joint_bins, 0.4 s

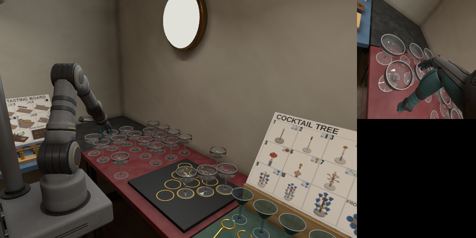R joints -54 25 -1 106 -27 14 35, 369 398 959, 0 0 -100, 74 67 0, 81, tips 13 -16 100, 18 95 101, 3 95 102. Torso joints 581. Base. Camera -96 -742 1447, 61 73 -31, 77 -64 2

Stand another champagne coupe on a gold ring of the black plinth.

118 137 124 116 127 132 136 255 128 128 128 128 128 128 128 128 128 128 128 128 128
